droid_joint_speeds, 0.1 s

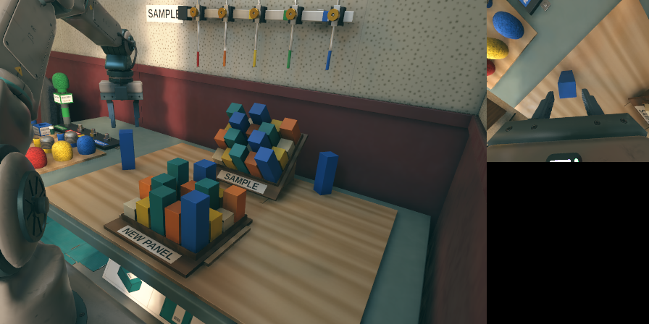R joints -53 51 -21 62 16 69 -18, 544 438 155, 1 -1 -100, 78 -62 1, 54. Torso joints 524. Base. Camera 10 -317 408, 79 49 -38, 55 -83 7

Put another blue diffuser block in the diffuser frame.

[0.00, 0.04, 0.00, -0.04, 0.00, 0.00, 0.01, 0.51, 0.000, 0.000, 0.000, 0.00]
